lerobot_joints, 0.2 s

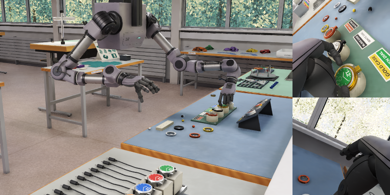R joints -42 22 135 -25 -22 55, 363 -300 190, 61 13 -78, 79 -16 59, 96, tips 15 -12 123, 26 105 124, 5 106 125, -16 106 122, -40 102 103. L joints 39 5 58 41 -96 -87, 579 212 46, 0 0 -100, -1 100 0, 26, tips 15 -18 109, 23 -75 110, 5 -44 74, -11 -40 66, -27 -37 59. Torso joints 547. Base. Camera 1129 -1619 563, -49 83 -24, 86 51 1
{"right_j1.pos": -42.0, "right_j2.pos": 22.1, "right_j3.pos": 135.0, "right_j4.pos": -24.6, "right_j5.pos": -22.1, "right_j6.pos": 54.7, "right_grip.pos": 100, "right_thumb_x.pos": 15.0, "right_thumb_y.pos": -12.1, "right_thumb_z.pos": 123.1, "right_index_x.pos": 25.9, "right_index_y.pos": 105.4, "right_index_z.pos": 124.4, "right_middle_x.pos": 5.0, "right_middle_y.pos": 106.3, "right_middle_z.pos": 125.3, "right_ring_x.pos": -16.1, "right_ring_y.pos": 106.2, "right_ring_z.pos": 121.7, "right_little_x.pos": -39.7, "right_little_y.pos": 102.0, "right_little_z.pos": 103.2, "left_j1.pos": 39.0, "left_j2.pos": 4.7, "left_j3.pos": 57.9, "left_j4.pos": 41.0, "left_j5.pos": -96.5, "left_j6.pos": -87.5, "left_grip.pos": 27, "left_thumb_x.pos": 15.3, "left_thumb_y.pos": -18.2, "left_thumb_z.pos": 108.8, "left_index_x.pos": 23.4, "left_index_y.pos": -74.9, "left_index_z.pos": 110.0, "left_middle_x.pos": 5.0, "left_middle_y.pos": -43.7, "left_middle_z.pos": 73.6, "left_ring_x.pos": -11.3, "left_ring_y.pos": -40.0, "left_ring_z.pos": 65.5, "left_little_x.pos": -27.0, "left_little_y.pos": -37.3, "left_little_z.pos": 59.2, "t1.pos": 546.9, "forward.pos": 0.0, "left.pos": 0.0, "turn_left.pos": 0.0}

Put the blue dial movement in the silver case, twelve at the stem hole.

{"right_j1.pos": -42.0, "right_j2.pos": 22.1, "right_j3.pos": 135.0, "right_j4.pos": -24.6, "right_j5.pos": -22.1, "right_j6.pos": 54.7, "right_grip.pos": 100, "right_thumb_x.pos": 15.0, "right_thumb_y.pos": -12.0, "right_thumb_z.pos": 123.1, "right_index_x.pos": 25.9, "right_index_y.pos": 105.4, "right_index_z.pos": 124.4, "right_middle_x.pos": 5.0, "right_middle_y.pos": 106.3, "right_middle_z.pos": 125.3, "right_ring_x.pos": -16.1, "right_ring_y.pos": 106.2, "right_ring_z.pos": 121.8, "right_little_x.pos": -39.7, "right_little_y.pos": 102.0, "right_little_z.pos": 103.2, "left_j1.pos": 39.0, "left_j2.pos": 4.7, "left_j3.pos": 58.1, "left_j4.pos": 41.0, "left_j5.pos": -96.6, "left_j6.pos": -87.3, "left_grip.pos": 27, "left_thumb_x.pos": 15.4, "left_thumb_y.pos": -18.4, "left_thumb_z.pos": 108.8, "left_index_x.pos": 23.8, "left_index_y.pos": -74.9, "left_index_z.pos": 110.0, "left_middle_x.pos": 5.0, "left_middle_y.pos": -43.7, "left_middle_z.pos": 73.4, "left_ring_x.pos": -11.4, "left_ring_y.pos": -40.0, "left_ring_z.pos": 65.9, "left_little_x.pos": -27.0, "left_little_y.pos": -37.3, "left_little_z.pos": 59.7, "t1.pos": 546.9, "forward.pos": 0.0, "left.pos": 0.0, "turn_left.pos": 0.0}
